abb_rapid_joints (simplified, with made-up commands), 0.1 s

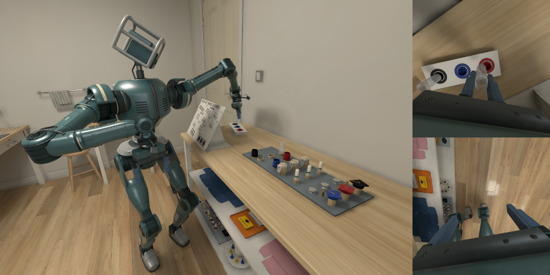R joints 70 48 -75 121 -101 97 -110, 379 -173 108, 0 0 -100, 0 -100 0, 110. L joints 129 43 99 90 -113 -58 -100, 131 698 126, 14 6 -99, 44 -90 1, 25. Torso joints 359. Base. Camera 986 -440 484, -69 63 -34, 69 73 -5
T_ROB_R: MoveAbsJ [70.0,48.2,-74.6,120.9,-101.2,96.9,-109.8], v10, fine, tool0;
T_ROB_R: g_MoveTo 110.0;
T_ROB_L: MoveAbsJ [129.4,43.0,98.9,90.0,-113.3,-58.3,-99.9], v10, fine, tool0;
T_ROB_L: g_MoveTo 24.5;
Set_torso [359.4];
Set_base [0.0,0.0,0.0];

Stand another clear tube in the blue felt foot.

T_ROB_R: MoveAbsJ [70.0,48.2,-74.6,120.9,-101.3,96.9,-109.8], v10, fine, tool0;
T_ROB_L: MoveAbsJ [132.8,50.6,93.8,85.2,-111.2,-60.3,-105.3], v400, fine, tool0;
T_ROB_L: g_MoveTo 18.6;
